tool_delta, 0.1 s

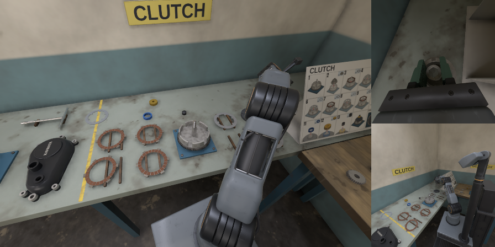R 478 416 668, 72 54 43, 51 0 -86, 30. Base. Head -23 46. Camera 521, 0 72 70, 100 0 0

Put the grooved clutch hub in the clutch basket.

R488500446497500502470 B500500500
